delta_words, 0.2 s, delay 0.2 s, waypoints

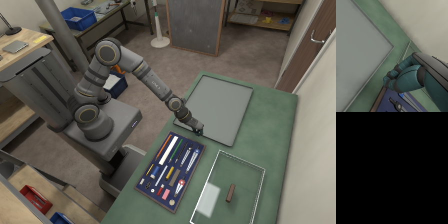R 62 739 436, 0 100 0, 87 0 -49, 0, tips 12 35 104, 18 42 106, 4 44 104. Base. Camera 799, -8 79 61, 99 11 0

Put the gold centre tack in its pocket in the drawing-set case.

R right 10 away 40 tipaway 0 open 27t500484500i500517500m500516500
